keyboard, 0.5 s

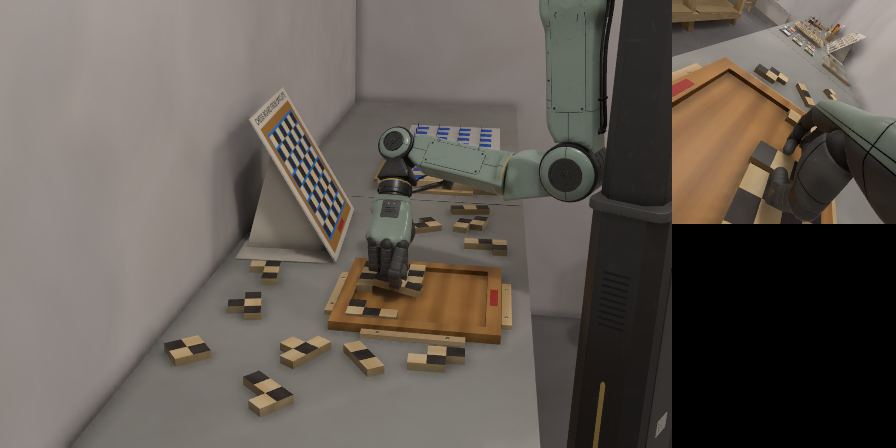R 114 634 1420, 1 100 -4, -25 -3 -97, 12, tips 24 34 129, 24 77 131, 8 54 76, -13 52 68. Base. Camera 660, 0 34 94, 100 0 0

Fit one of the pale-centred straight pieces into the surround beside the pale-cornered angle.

> a2 f4 w3 x12
